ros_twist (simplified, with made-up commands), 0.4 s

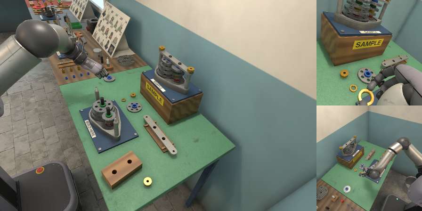R 515 53 144, 39 24 -89, 49 -87 -2, 11, tips 15 22 91, 15 54 92, 5 37 57, -9 35 50. Base. Camera 301 -685 636, 46 59 -67, 84 -54 10

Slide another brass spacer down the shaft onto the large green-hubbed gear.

twist: {linear: {x: -0.097, y: -0.188, z: 0.027}, angular: {x: 0.00, y: 0.02, z: -0.08}}
gripper: {position: 0.008}
thumb: {thumb_x: 0.000, thumb_y: 0.000, thumb_z: 0.000}
index: {index_x: -0.001, index_y: -0.003, index_z: -0.002}
middle: {middle_x: 0.000, middle_y: 0.000, middle_z: 0.000}
ring: {ring_x: 0.000, ring_y: 0.000, ring_z: 0.003}
cmd_vel: {linear: {x: 0.000, y: 0.000}, angular: {z: 0.000}}
